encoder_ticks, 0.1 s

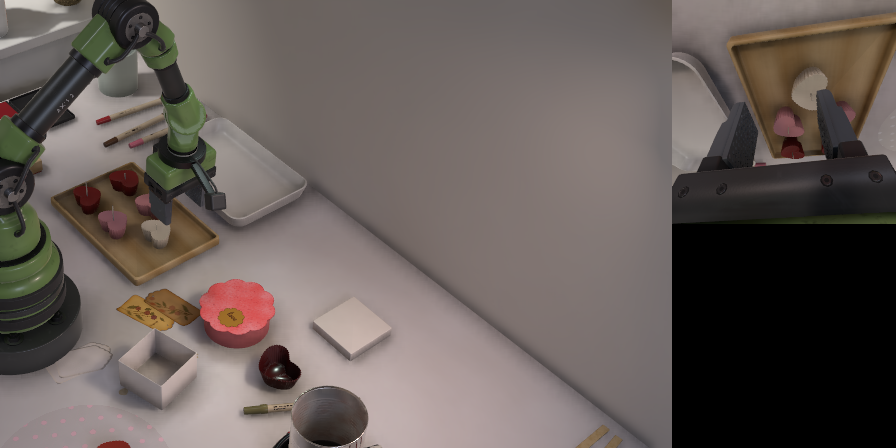R joints 2 45 116 12 23 62, 287 10 80, 0 10 -99, -100 -5 0, 56. Camera -448 -1016 1157, 55 52 -66, 73 -67 8
2068,2563,3372,2188,2305,2758,56

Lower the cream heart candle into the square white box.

2037,2587,3452,2401,2187,2671,56
